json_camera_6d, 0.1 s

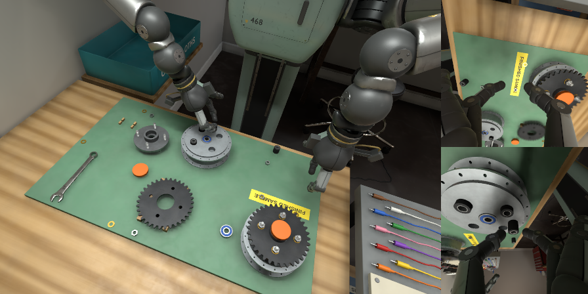R -23 -76 764, 43 61 66, 9 -76 64, 28, tips 0 -24 144, 23 100 132, 0 21 146, -23 103 129. L 222 74 601, -10 64 76, -25 73 -64, 32, tips 0 26 145, 23 -103 129, 0 -24 146, -23 -100 132. Base. Camera 626, 10 -64 -76
{"right": {"position": [-0.023, -0.076, 0.764], "rotation": [-0.897, 0.219, 0.384, 0.088, -0.763, 0.641], "gripper": 0.028, "thumb": [0.000, -0.024, 0.144], "index": [0.023, 0.100, 0.132], "middle": [0.000, 0.021, 0.146], "ring": [-0.023, 0.103, 0.129]}, "left": {"position": [0.222, 0.074, 0.601], "rotation": [0.962, 0.258, -0.090, -0.255, 0.726, -0.639], "gripper": 0.032, "thumb": [0.000, 0.026, 0.145], "index": [0.023, -0.103, 0.129], "middle": [0.000, -0.024, 0.146], "ring": [-0.023, -0.100, 0.132]}, "base": [0.000, 0.000, 0.000]}

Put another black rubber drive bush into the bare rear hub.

{"right": {"position": [-0.022, -0.078, 0.762], "rotation": [-0.953, 0.121, 0.277, 0.089, -0.764, 0.639], "gripper": 0.031, "thumb": [0.000, -0.025, 0.145], "index": [0.023, 0.104, 0.129], "middle": [0.000, 0.024, 0.147], "ring": [-0.023, 0.102, 0.130]}, "left": {"position": [0.222, 0.074, 0.601], "rotation": [0.962, 0.258, -0.091, -0.255, 0.726, -0.639], "gripper": 0.032, "thumb": [0.000, 0.027, 0.144], "index": [0.023, -0.103, 0.129], "middle": [0.000, -0.024, 0.146], "ring": [-0.023, -0.104, 0.128]}, "base": [0.000, 0.000, 0.000]}
